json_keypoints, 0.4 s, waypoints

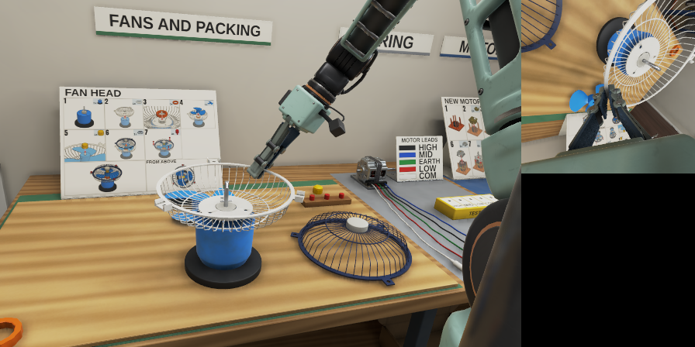R 561 166 177, 1 56 -83, -79 51 34, 6. Base. Camera -163 246 447, 93 -11 -36, -9 -99 7
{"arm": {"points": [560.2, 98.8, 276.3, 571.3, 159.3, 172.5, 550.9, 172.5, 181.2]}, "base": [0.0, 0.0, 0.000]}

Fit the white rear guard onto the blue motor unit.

{"arm": {"points": [559.9, 99.3, 266.6, 569.0, 160.8, 163.4, 553.2, 171.3, 170.3]}, "base": [0.0, -0.3, 0.000]}
